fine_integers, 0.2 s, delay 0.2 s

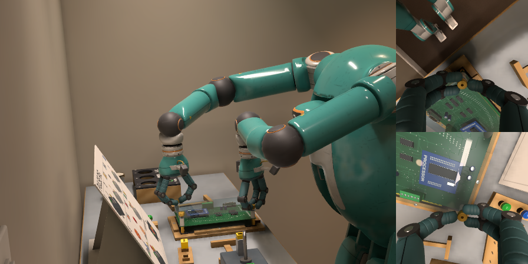R 529 -98 57, -1 0 -100, 94 33 -1, 8, tips 0 -15 129, 12 9 130, -12 10 130. L 333 26 58, 0 0 -100, 67 74 0, 8, tips 0 17 130, 12 -7 132, -12 -10 130. Base. Camera 707 1694 600, -14 -97 -18, -99 15 -7
52867,-9823,5683,-18106,-25618,47,775,0,-1532,12909,1151,885,12986,-1152,1020,13046,33333,2614,5827,11229,29331,-53,825,0,1651,12980,1152,-741,13177,-1151,-1027,13015,0,0,0

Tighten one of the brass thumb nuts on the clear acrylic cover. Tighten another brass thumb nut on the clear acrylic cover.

52860,-9836,5648,-27610,-14863,12,0,0,-1040,12688,1152,670,12830,-1152,699,12809,33415,2634,5721,23034,21298,-41,0,0,1035,12636,1151,-526,12867,-1151,-479,12787,-2,0,-1
